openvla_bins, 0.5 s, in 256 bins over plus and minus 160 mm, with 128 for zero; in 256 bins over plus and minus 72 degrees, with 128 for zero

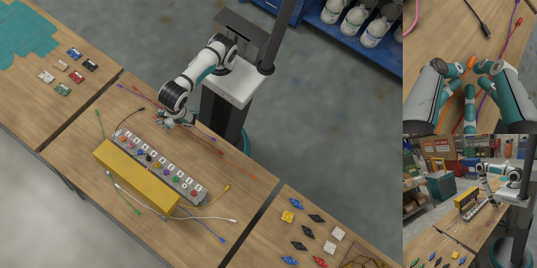R -219 -89 2145, -62 -5 78, 69 -51 52, 28, tips 0 -22 147, 20 -7 147, 13 17 147, -13 18 147, -21 -7 146. Base. Camera 1965, 6 -42 -90

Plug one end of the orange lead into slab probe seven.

110 124 148 128 128 127 45 128 128 128 128 128 128 128 128 128 128 128 128 128 128 128 128 128 128
